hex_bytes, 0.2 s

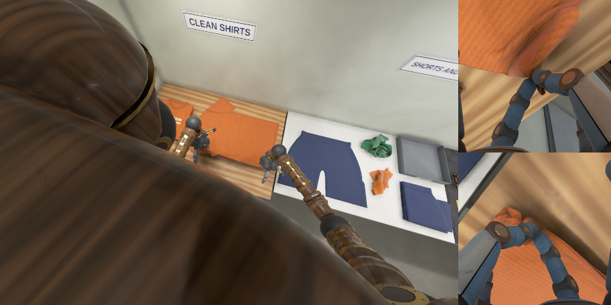R 266 1060 274, -1 100 -3, -96 0 28, 0, tips 0 -9 179, 116 0 177, 0 10 179, -116 0 177. L -188 974 384, -2 100 -6, 96 0 -28, 0, tips 0 10 179, 129 0 171, 0 -10 181, -116 0 177. Base. Head 38 70. Camera 1937, 0 94 34, 100 0 0

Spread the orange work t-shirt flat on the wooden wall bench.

7C77FC7F47EA8227FFFFF8008008008008008008008008008008008008A07FF7D17F3796802FFB800800800800800800800800800800800800800800800800800
